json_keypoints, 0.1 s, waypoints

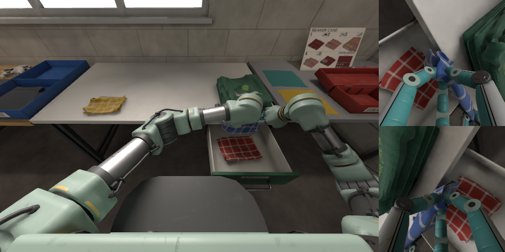R 542 -369 881, 57 -1 -82, -82 -1 -57, 3, tips 0 -13 146, 8 4 147, -7 2 148. L 543 -212 881, 57 -10 -82, 82 3 57, 4, tips 0 14 145, 7 -4 147, -8 -2 147. Base. Head 0 49. Camera 104 -3 1341, 66 0 -75, 0 -100 0
{"right": {"points": [473.5, -368.7, 980.1, 551.3, -369.2, 888.0, 531.9, -369.4, 874.7], "thumb": [0.0, -12.7, 145.6], "index": [8.3, 3.6, 146.9], "middle": [-7.1, 2.3, 147.9]}, "left": {"points": [474.9, -199.7, 979.1, 552.7, -211.5, 887.7, 532.8, -212.2, 874.0], "thumb": [0.0, 14.0, 145.2], "index": [7.4, -3.7, 146.7], "middle": [-7.7, -2.1, 147.1]}, "base": [0.0, 0.0, 0.000], "head": [0.000, 0.849]}

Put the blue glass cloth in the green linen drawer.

{"right": {"points": [475.6, -369.3, 949.7, 565.1, -370.0, 865.8, 523.7, -370.2, 836.9], "thumb": [0.0, 10.9, 130.6], "index": [-23.4, -13.3, 119.1], "middle": [27.7, -15.5, 118.0]}, "left": {"points": [477.1, -199.6, 948.8, 564.9, -210.9, 864.5, 526.7, -212.2, 837.8], "thumb": [0.0, -8.1, 132.2], "index": [-22.8, 13.2, 120.1], "middle": [25.1, 14.8, 119.2]}, "base": [0.0, -0.7, 0.000], "head": [0.009, 0.847]}
